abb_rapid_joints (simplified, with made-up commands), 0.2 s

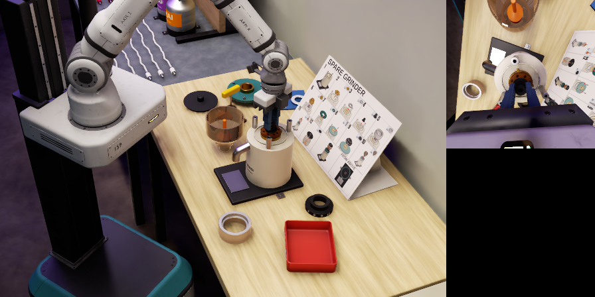R joints -32 32 111 0 37 -138, 485 262 206, 0 0 -100, 19 98 0, 22. Torso joints 574. Base. Camera 1201 -1017 1343, -43 63 -64, 82 57 0
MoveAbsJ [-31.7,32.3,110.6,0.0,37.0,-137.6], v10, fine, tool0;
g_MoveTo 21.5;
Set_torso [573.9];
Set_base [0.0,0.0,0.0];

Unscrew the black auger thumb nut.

MoveAbsJ [-31.6,32.3,110.8,0.0,36.9,-164.2], v10, fine, tool0;
g_MoveTo 0.0;
